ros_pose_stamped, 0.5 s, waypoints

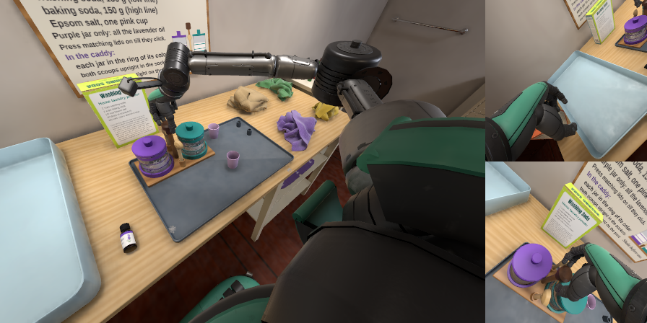R 582 -193 162, -2 1 -100, 99 10 -2, 44, tips 15 17 124, 24 76 126, 6 76 126, -10 39 64, -22 40 57. L 407 386 299, -1 -1 -100, -97 26 1, 29, tips 15 -17 124, 15 -78 125, 6 -44 74, -10 -40 66, -22 -39 59. Base. Head -42 42. Camera 116 -56 493, 46 -50 -73, -66 -74 8
right_pose: {position: {x: 0.5825, y: -0.1934, z: 0.1624}, orientation: {x: -0.671, y: -0.742, z: 0.004, w: 0.009}}
right_gripper: {position: 0.0442}
right_thumb: {thumb_x: 0.0151, thumb_y: 0.0171, thumb_z: 0.1244}
right_index: {index_x: 0.0240, index_y: 0.0764, index_z: 0.1257}
right_middle: {middle_x: 0.0063, middle_y: 0.0764, middle_z: 0.1256}
right_ring: {ring_x: -0.0097, ring_y: 0.0394, ring_z: 0.0637}
right_little: {little_x: -0.0219, little_y: 0.0397, little_z: 0.0566}
left_pose: {position: {x: 0.4066, y: 0.3857, z: 0.2987}, orientation: {x: 0.608, y: -0.794, z: 0.002, w: 0.008}}
left_gripper: {position: 0.0291}
left_thumb: {thumb_x: 0.0148, thumb_y: -0.0165, thumb_z: 0.1241}
left_index: {index_x: 0.0150, index_y: -0.0775, index_z: 0.1248}
left_middle: {middle_x: 0.0061, middle_y: -0.0437, middle_z: 0.0740}
left_ring: {ring_x: -0.0097, ring_y: -0.0404, ring_z: 0.0657}
left_little: {little_x: -0.0216, little_y: -0.0395, little_z: 0.0595}
base: {forward: 0.0000, left: 0.0000, turn_left: 0.000}
head: {pan: -0.733, tilt: 0.734}

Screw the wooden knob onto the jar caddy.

right_pose: {position: {x: 0.5837, y: -0.1952, z: 0.1627}, orientation: {x: -0.278, y: -0.961, z: 0.002, w: 0.009}}
right_gripper: {position: 0.0446}
right_thumb: {thumb_x: 0.0153, thumb_y: 0.0169, thumb_z: 0.1244}
right_index: {index_x: 0.0240, index_y: 0.0765, index_z: 0.1257}
right_ring: {ring_x: -0.0097, ring_y: 0.0404, ring_z: 0.0655}
right_little: {little_x: -0.0209, little_y: 0.0397, little_z: 0.0586}
left_pose: {position: {x: 0.4068, y: 0.3857, z: 0.2983}, orientation: {x: 0.608, y: -0.794, z: 0.001, w: 0.008}}
left_gripper: {position: 0.0289}
left_thumb: {thumb_x: 0.0149, thumb_y: -0.0166, thumb_z: 0.1241}
left_index: {index_x: 0.0150, index_y: -0.0777, index_z: 0.1248}
left_middle: {middle_x: 0.0061, middle_y: -0.0438, middle_z: 0.0741}
left_ring: {ring_x: -0.0097, ring_y: -0.0404, ring_z: 0.0658}
left_little: {little_x: -0.0215, little_y: -0.0394, little_z: 0.0593}
base: {forward: 0.0000, left: -0.0001, turn_left: 0.000}
